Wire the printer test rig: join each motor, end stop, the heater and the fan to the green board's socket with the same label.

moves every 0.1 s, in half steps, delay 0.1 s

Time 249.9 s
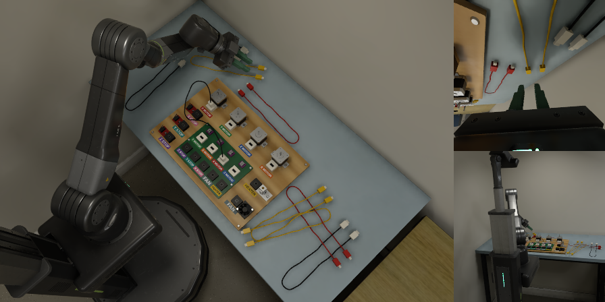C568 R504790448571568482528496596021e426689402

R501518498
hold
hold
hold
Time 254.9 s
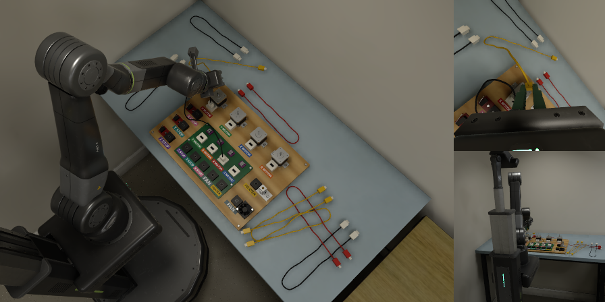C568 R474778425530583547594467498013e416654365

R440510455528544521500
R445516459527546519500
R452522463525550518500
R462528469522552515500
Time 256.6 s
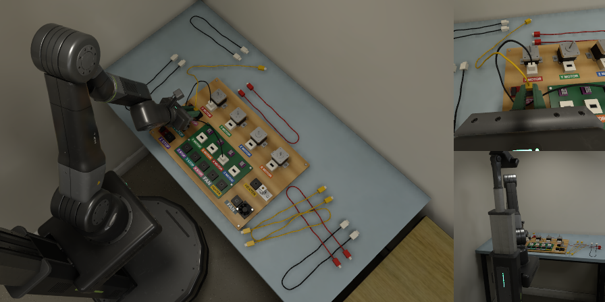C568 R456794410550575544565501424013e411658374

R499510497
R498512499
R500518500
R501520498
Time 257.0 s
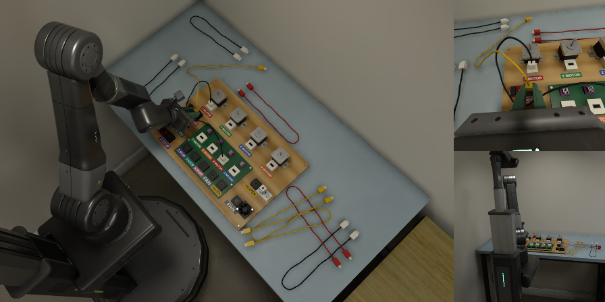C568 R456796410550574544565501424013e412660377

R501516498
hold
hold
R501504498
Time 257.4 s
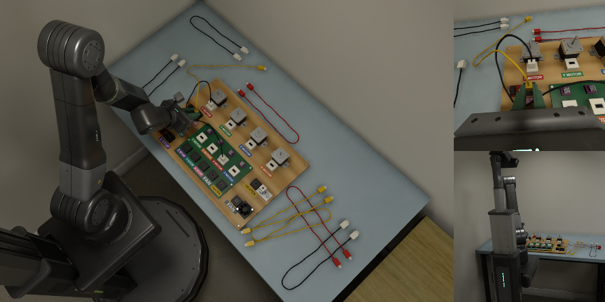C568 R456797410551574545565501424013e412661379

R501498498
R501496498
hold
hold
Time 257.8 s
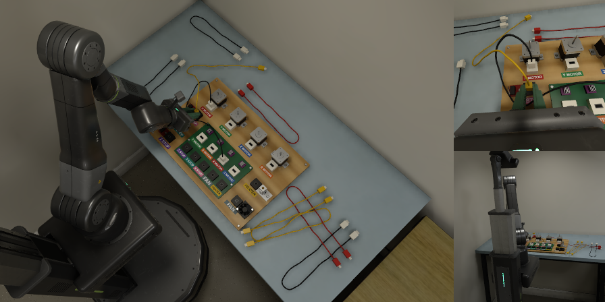C568 R456797410550575544565501424013e412660378

R501496498501500498514
hold
hold
hold
hold
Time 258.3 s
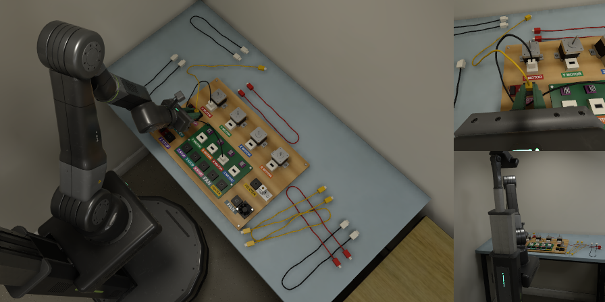C568 R456797410550575544565501424013e412660378

hold
R496496499
R494482498503496499500
R491466495503490497500
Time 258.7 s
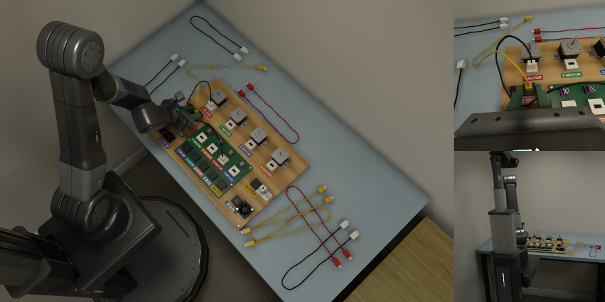C568 R456796410550575544565501424027e412660377

R488462498498476495500
R485464501490462492500
R485466507486450491500
R483466513485446488497
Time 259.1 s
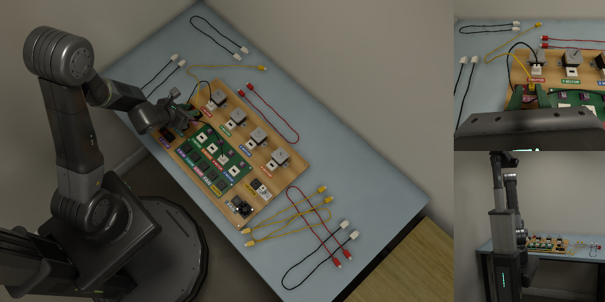C568 R454789410545574550577496437027e409655369

R480470518484446486500
R479474522483446483500
R480478527481446482500
R480480531482446480500
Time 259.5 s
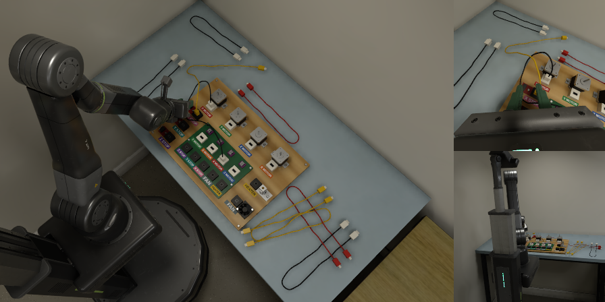C568 R450783413530577556595482474026e406651362

R481482534480448478500
R481486536480448478500
R481488540479450475500
R483492541480450473500
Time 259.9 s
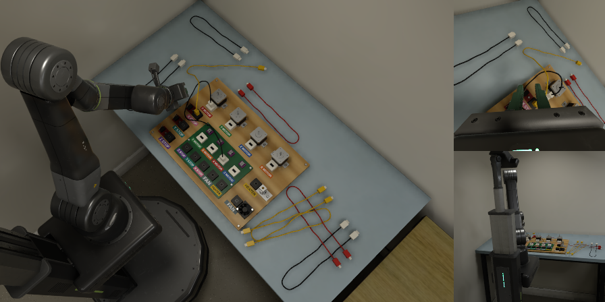C568 R446779421521581554593466516024e404649360

R482492543481452472500
R485496541481452472500
R485498541481454472500
R487500540481458470500
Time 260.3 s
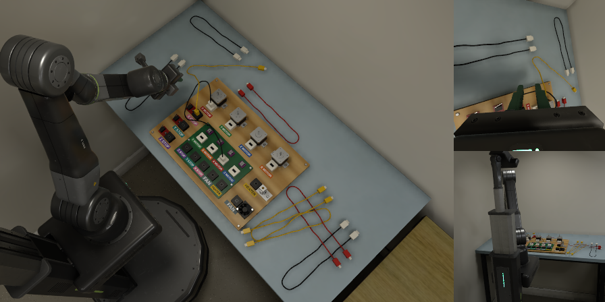C568 R442778430519585549571454553024e402650363

R487500542482458468500
R489502543483458466500
R489504543483456464500
R489504543484456462500
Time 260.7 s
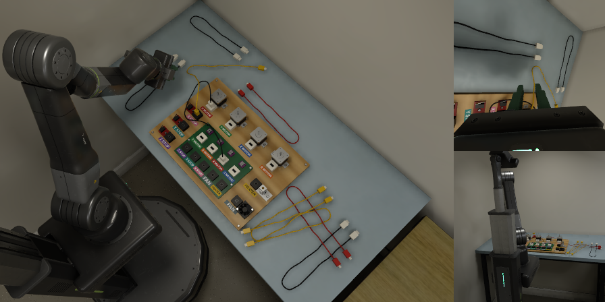C568 R439778439525587543538451578024e402653368

R492506540484458462500
R494508540484458462500
R493510536484458462500
R492512533485458460500
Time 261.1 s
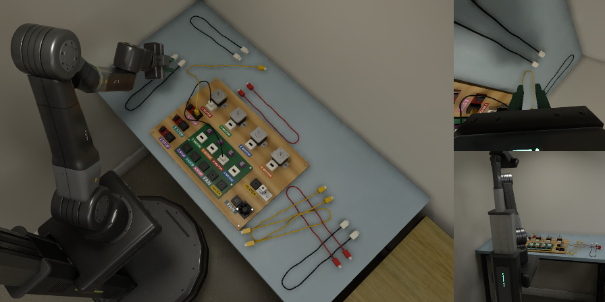C568 R438780449536584541497457590024e402657375

R495514530485458458500
R496518528485456460500
R496522524487456461500
R498524518488458462500
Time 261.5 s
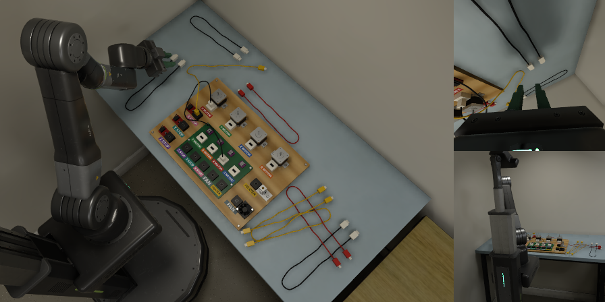C568 R436784456547576545457475587024e403662383

R497524514489462466500
R498522510491468473500
R499524504495478483500
R498528499496490494500
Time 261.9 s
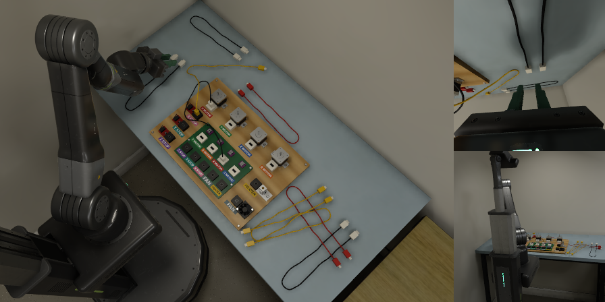C568 R436790459551568553431496572024e406668389

R499520497
hold
hold
R501498498
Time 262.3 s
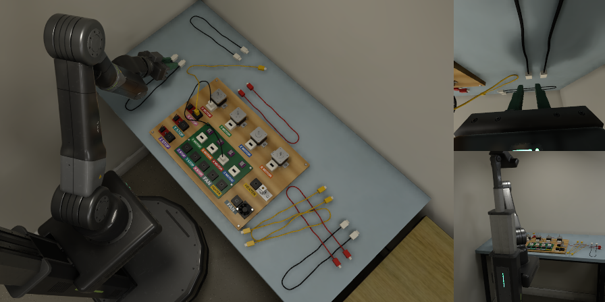C568 R435794460551567554427500569024e408671392

hold
R504502501500500500507
R512510509
R517516517
R519516518
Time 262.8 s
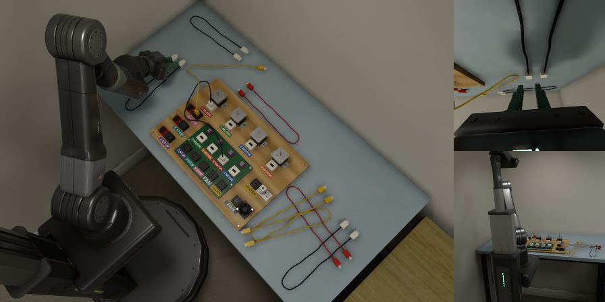C568 R437795461551567554428500569025e409672393

R518518515
R515526512
R510530508
R505524504
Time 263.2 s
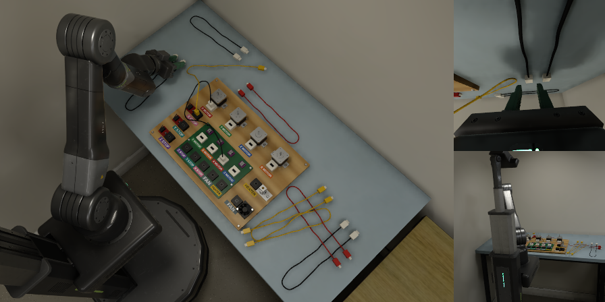C568 R440800465551568554427500569031e412677397

R502514501
hold
hold
R499498497500498500469
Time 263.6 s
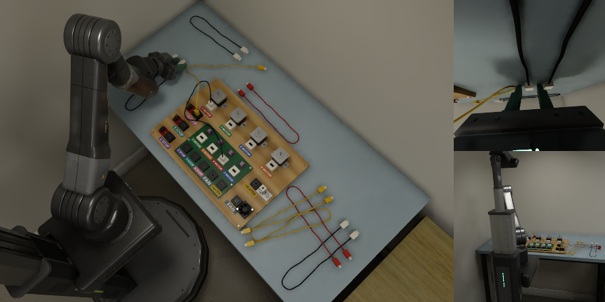C568 R441804466551567554428500569031e413680400

hold
R501498498500500500500
hold
hold
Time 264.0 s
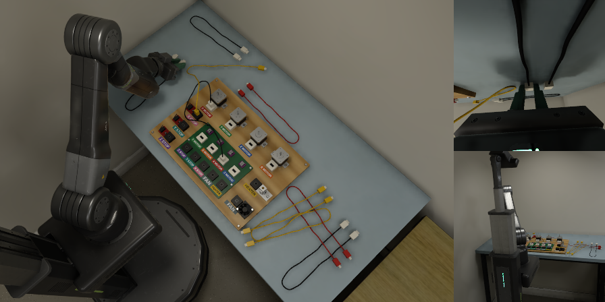C568 R441804466550568554427500568016e413680400

hold
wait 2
R501476496503502499500
R502454494506506500500
R503448491510516512500
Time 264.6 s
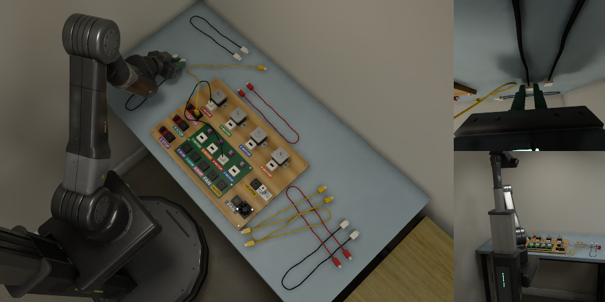C568 R441801466551567554428499569016e413679399

R505452487513530524500
R510454478512540530500
R512456473513542535500
R517460466517544536500
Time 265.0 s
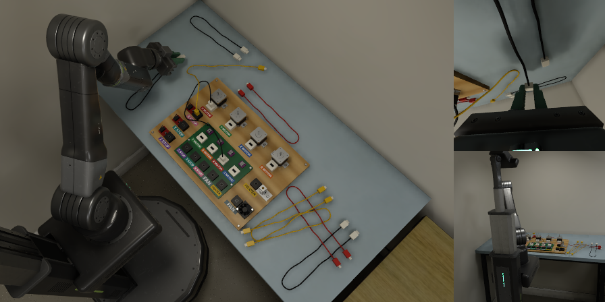C568 R443791462551572548448481583016e409670392

R521464461517544536500
R525468456517544536500
R527474450517544536500
R528478446517544536500
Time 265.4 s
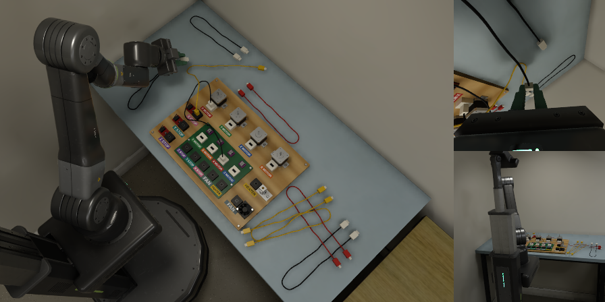C568 R448784454544579542485460591016e408663382

R531480445517546534500
R531484443518546532500
R532486441520546533500
R533490440521546531500
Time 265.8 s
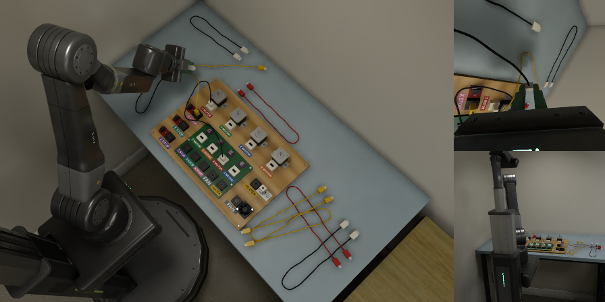C568 R455780443537584540527450582016e410657374

R535492440521546531500
R535494440521546529500
R537496441521546529500
R537498441522548527500
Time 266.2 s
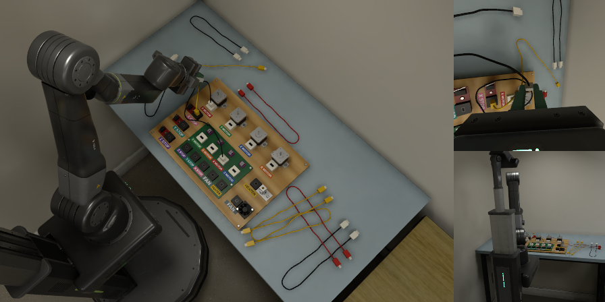C568 R462778430531586542564449557016e413654366

R536500443523548525500e507494481
R533502444523548523500e503494486
R533504446524548522500
R534504447524550522500
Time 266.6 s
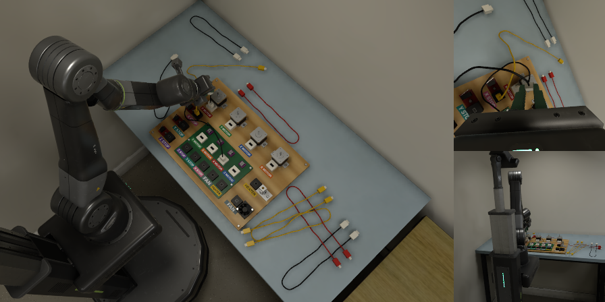C568 R470779418530584546588457521016e415652361

R536508449524550522500
R532510454523550519500
R529512455524550517500
R527516461526550516500
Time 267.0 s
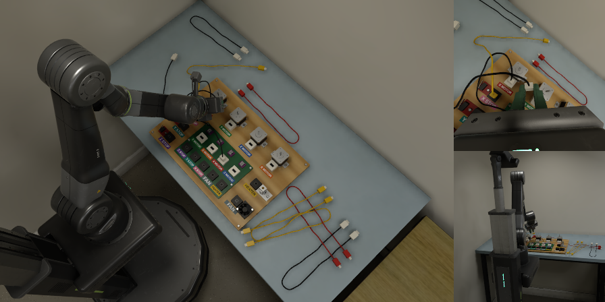C568 R477781408535580549594471479016e419653359

R526520463526550516500
R522524468524552515500
R518524475523550513500
R513526481520544509500
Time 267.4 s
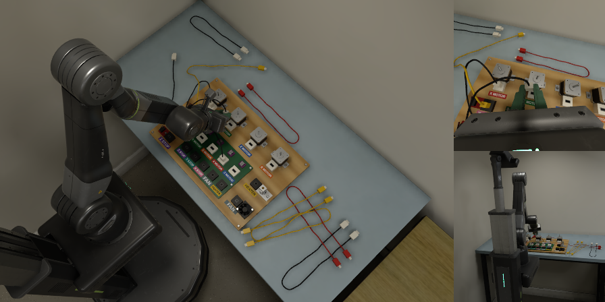C568 R483786400545575548580490441016e424655360

R509526486516536508500
R503528492508522507500
R499526496501510504500
R499516496
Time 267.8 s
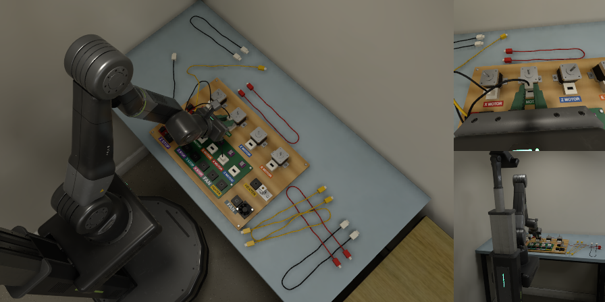C568 R485792398551574544565500424016e428659366

R499506497499500502500
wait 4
R498498499
hold
hold
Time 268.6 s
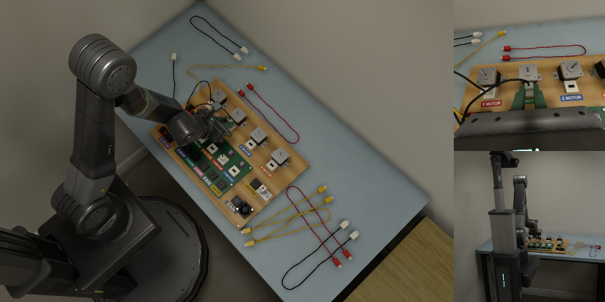C568 R485794398551574544565500424016e429661367

hold
R500502500
R499506502503500499500
R499508502
R498508499
R499510497
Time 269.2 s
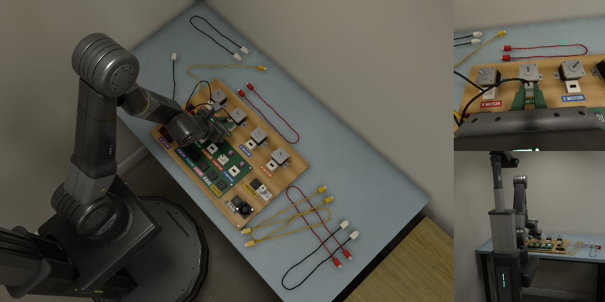C568 R485795398551574544565501424016e430662369

R500512500
R500518500
R498522499
hold
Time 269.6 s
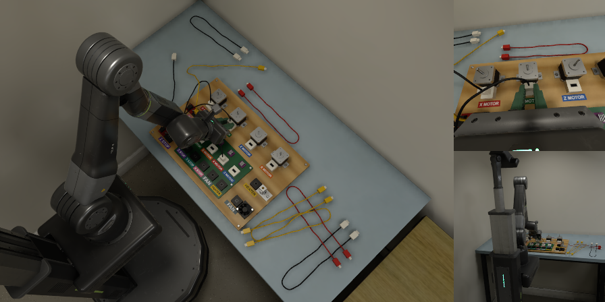C568 R485796398552573545565500424016e432664370

hold
hold
R500504500
R500498500
R498496499
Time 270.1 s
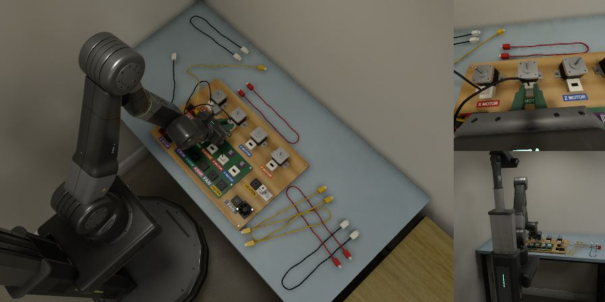C568 R485797398552573545565501424016e432664371

hold
hold
R498496499500500500514
hold
hold
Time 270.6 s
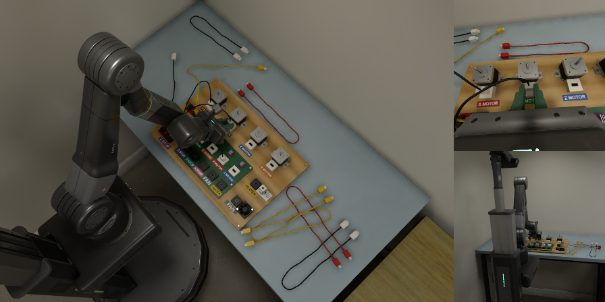C568 R485797398551574544565500424016e432664370

hold
hold
hold
R496490499503502499500
R492472497504504499500
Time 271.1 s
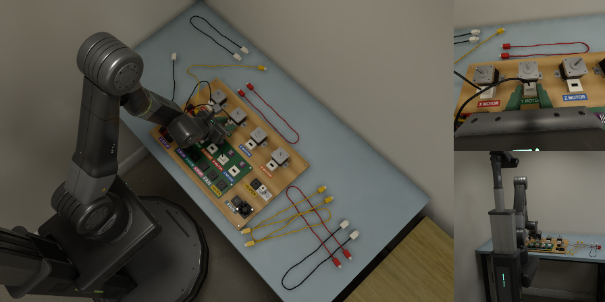C568 R485797398551574544565501424030e432663370

R488460498511510504500
R484460498517522511500
R480462508524532517500
R476462519528538521500
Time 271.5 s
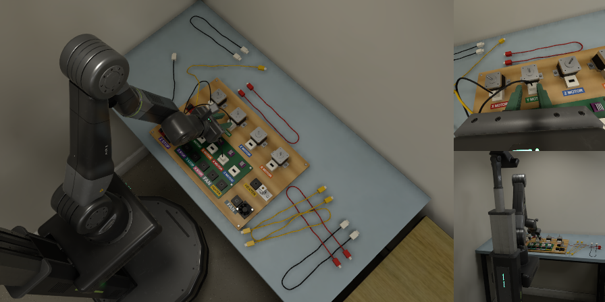C568 R482789398553572545555512417030e426658365

R470464530531538526500
R464466540534536529500
R459470553534532529500
R454476562533530531500
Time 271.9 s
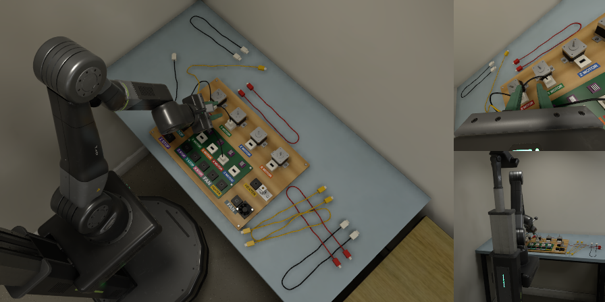C568 R475782405551571548525540412030e417653360

R452480572534528534500
R448482579533526538500
R446486584532524540500
R445490586531524539500e491504512
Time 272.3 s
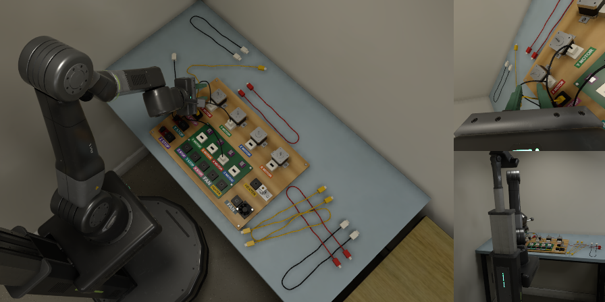C568 R464778421544571555493564423030e411651360

R444496588530524541500
R445496591529522543500
R447502587526522546500e487516540
R451506582523524547500
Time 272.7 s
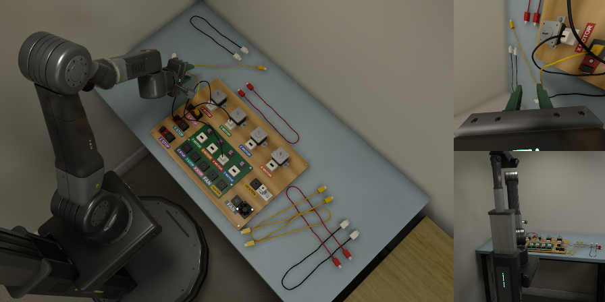C568 R453778441532570563459571442030e410653365

R452510578521524546500
R457510572520526545500
R460514564520526545500
R464520557517526547500
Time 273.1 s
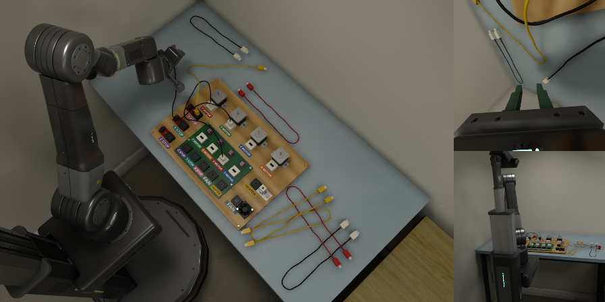C568 R442781457521570569427558463030e408657374

R473522550517526547500
R477526540514528548500
R480528531513530547500
R483532524511530546500
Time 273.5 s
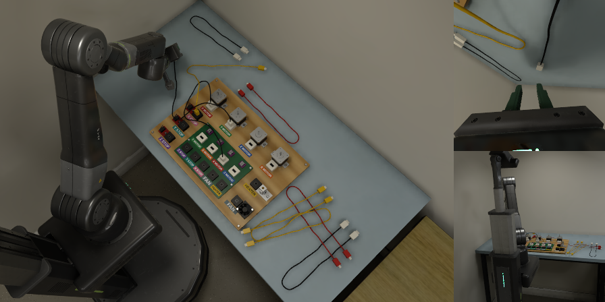C568 R436786468511567573406531486030e412663381

R490532516508526541500
R494530511507522534500
R496530505502516524500
R496530501498508512500
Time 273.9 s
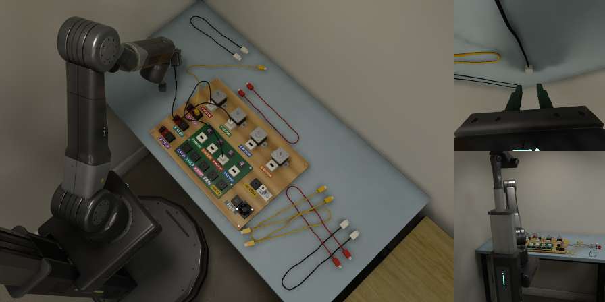C568 R434794471506566575400503506030e417669387

R497524497
hold
hold
R499498497
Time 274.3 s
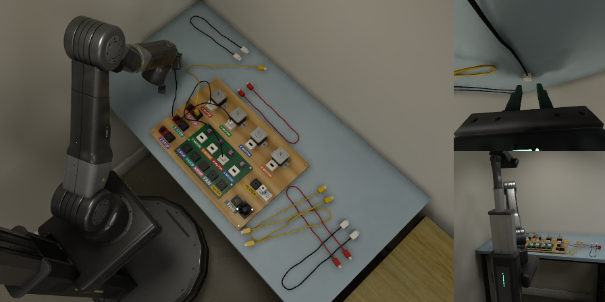C568 R433798471506567574400500508030e418672390

hold
hold
R502514505500488500500
R503530510500478500500
R503530510500482500500
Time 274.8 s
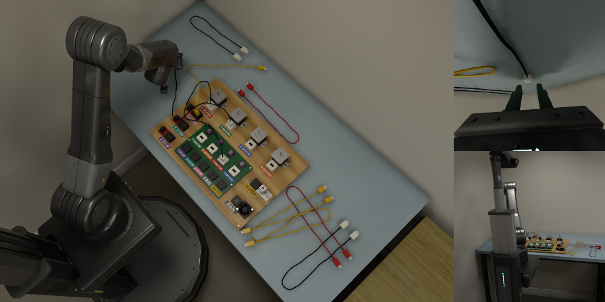C568 R434800472501567574400500502030e419673391

R499518502
R499506497
hold
R501498498
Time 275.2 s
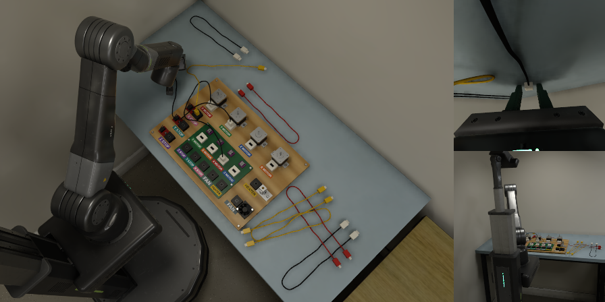C568 R434804473497567574400500497030e422678394

R501498498500500500470
hold
hold
hold
hold
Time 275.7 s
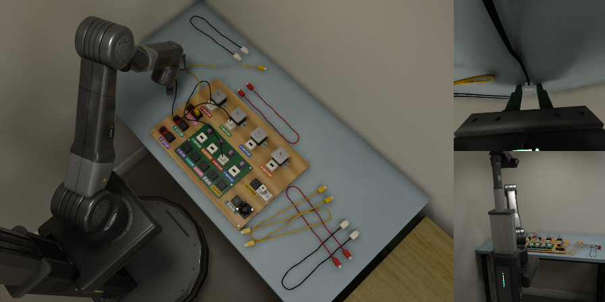C568 R434804473497567574400500497027e422678394

hold
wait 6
R499476496503500497500
R502456494505498493500
R504448489501490479500
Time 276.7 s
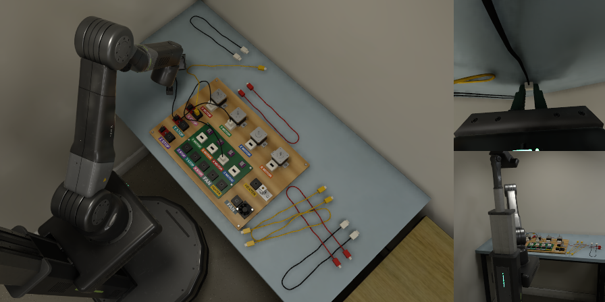C568 R434802473498567574400501497016e421676393

R505452487498480465500
R506454477495474456500
R510454467493474450500
R514454456489474449500
